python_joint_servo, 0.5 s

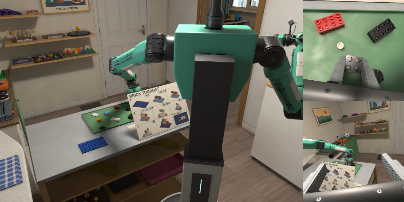R joints 13 32 31 129 -66 84 -26, 429 -290 1395, 34 94 -7, 94 -34 -2, 110. L joints 51 47 -81 50 98 -82 27, 530 488 859, -40 -25 -88, -51 86 -1, 30. Torso joints 856. Base. Camera -1009 79 1700, 87 16 -46, 18 -98 -1
right.servo_j([0.228, 0.555, 0.537, 2.254, -1.160, 1.471, -0.453])
right.gripper.move(0.110)
left.servo_j([0.896, 0.829, -1.409, 0.868, 1.708, -1.433, 0.479])
left.gripper.move(0.030)
torso.move(0.856)
base.move(0.000, 0.000, 0.000)

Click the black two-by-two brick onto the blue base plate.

right.servo_j([0.228, 0.555, 0.536, 2.252, -1.160, 1.471, -0.454])
left.servo_j([0.833, 1.065, -1.446, 1.115, 1.615, -1.410, 0.225])
left.gripper.move(0.021)
